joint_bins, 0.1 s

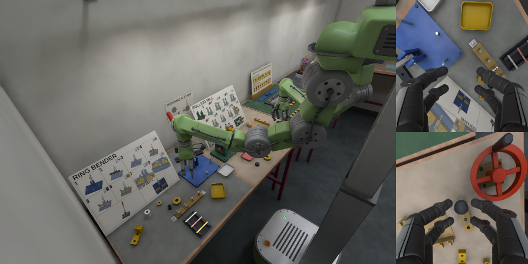R joints 25 -12 31 85 48 -132 -141, 408 -347 71, 0 0 -100, -97 26 0, 31, tips 18 -24 147, 18 23 147, -18 23 146, -18 -23 147. L joints 30 4 48 55 130 135 55, 488 432 148, 0 -1 -100, -72 70 0, 49, tips 19 33 147, 18 -32 146, -18 -32 146, -18 32 146. Torso joints 828. Base. Camera -63 849 841, 61 -55 -58, -71 -71 -7

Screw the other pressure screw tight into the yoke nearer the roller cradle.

128 129 125 127 125 133 125 63 128 128 128 128 128 128 128 128 128 128 128 128 128 128 128 128 128 128 128 100 128 128 128 128 128 128 128 128 128 128 128 128 128 128 128 128
